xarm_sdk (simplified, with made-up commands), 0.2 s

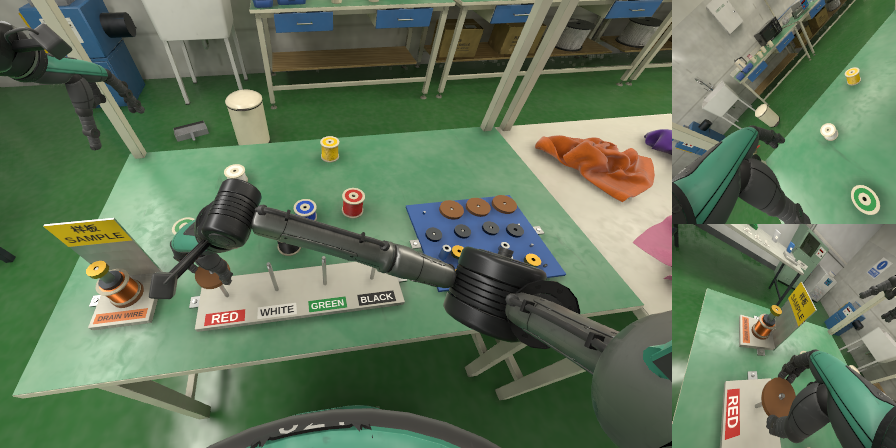R 382 172 115, 0 0 -100, 58 82 0, 52, tips 14 13 124, 24 79 126, 6 81 125, -10 42 56, -22 42 51. L 624 322 267, 0 -1 -100, -96 29 -1, 96, tips 15 12 123, 24 -105 124, 6 -106 125, -10 -40 66, -21 -39 60. Base. Head -8 49. Camera 95 -10 569, 62 -9 -78, -13 -99 1
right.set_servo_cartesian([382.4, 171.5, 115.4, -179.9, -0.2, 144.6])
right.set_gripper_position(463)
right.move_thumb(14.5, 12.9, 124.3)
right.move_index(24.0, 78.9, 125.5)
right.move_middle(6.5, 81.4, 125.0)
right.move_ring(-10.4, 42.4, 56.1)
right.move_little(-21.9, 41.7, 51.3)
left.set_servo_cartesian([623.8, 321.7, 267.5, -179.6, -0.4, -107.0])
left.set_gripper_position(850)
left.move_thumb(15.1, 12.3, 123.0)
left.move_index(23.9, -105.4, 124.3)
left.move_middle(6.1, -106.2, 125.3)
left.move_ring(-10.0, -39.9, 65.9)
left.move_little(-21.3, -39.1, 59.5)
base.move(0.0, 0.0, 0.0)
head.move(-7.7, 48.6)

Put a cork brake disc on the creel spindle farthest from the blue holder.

right.set_servo_cartesian([383.0, 171.5, 99.9, -179.9, -0.2, 136.9])
right.set_gripper_position(334)
right.move_thumb(16.3, 28.1, 122.4)
right.move_index(22.8, 67.0, 123.5)
right.move_middle(5.8, 79.4, 124.4)
right.move_ring(-10.2, 42.3, 56.1)
right.move_little(-21.5, 41.6, 51.2)
left.set_servo_cartesian([623.7, 321.6, 267.6, -179.6, -0.4, -107.0])
left.move_thumb(15.1, 12.0, 123.1)
left.move_index(23.1, -105.7, 124.2)
left.move_ring(-10.0, -39.9, 65.8)
left.move_little(-21.1, -39.2, 59.5)
base.move(-0.1, -0.2, 0.0)
head.move(-7.8, 48.5)
